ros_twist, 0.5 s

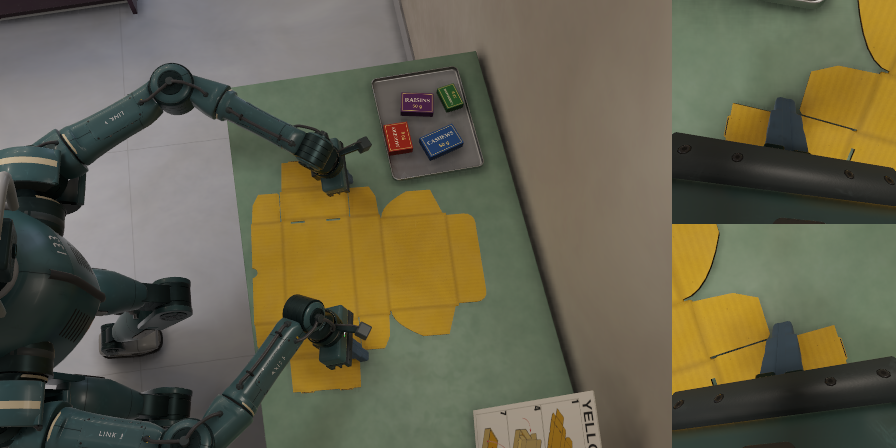R 649 -124 817, 50 -24 -83, -11 -97 21, 0. L 651 270 815, 32 13 -94, 5 -99 -12, 0. Base. Camera 603 -391 2215, 1 37 -93, 100 -7 -2

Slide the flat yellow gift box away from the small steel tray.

right_twist: {linear: {x: -0.031, y: -0.019, z: 0.062}, angular: {x: 0.00, y: 0.00, z: 0.01}}
right_gripper: {position: 0.001}
left_twist: {linear: {x: -0.038, y: 0.000, z: 0.062}, angular: {x: 0.00, y: -0.01, z: 0.01}}
left_gripper: {position: 0.000}
cmd_vel: {linear: {x: 0.000, y: 0.000}, angular: {z: 0.000}}
